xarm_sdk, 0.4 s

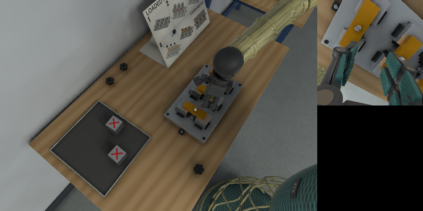R 543 -186 117, 0 -1 -100, 26 -96 1, 51. Base. Camera 497 288 855, 24 -40 -88, -84 -55 2
arm.set_servo_cartesian([542.5, -186.4, 117.2, 179.6, 0.1, 15.3])
arm.set_gripper_position(384)
base.move(0.0, 0.0, 0.0)

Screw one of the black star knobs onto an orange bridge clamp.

arm.set_servo_cartesian([497.9, -79.6, 101.3, 179.7, 0.1, 47.2])
arm.set_gripper_position(428)
base.move(0.1, 0.0, 0.0)
